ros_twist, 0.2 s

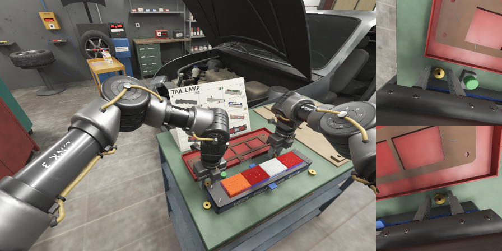R 696 -321 16, 0 0 -100, 53 -85 0, 40. L 507 -21 15, 0 0 -100, 53 -85 0, 40. Base. Camera 137 10 556, 80 10 -59, 12 -99 0

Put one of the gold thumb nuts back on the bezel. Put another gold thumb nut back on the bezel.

right_twist: {linear: {x: 0.000, y: 0.000, z: 0.000}, angular: {x: 0.01, y: -0.02, z: 0.00}}
right_gripper: {position: 0.040}
left_twist: {linear: {x: -0.002, y: -0.001, z: -0.001}, angular: {x: 0.00, y: 0.00, z: 0.00}}
left_gripper: {position: 0.040}
cmd_vel: {linear: {x: 0.000, y: 0.000}, angular: {z: 0.00}}
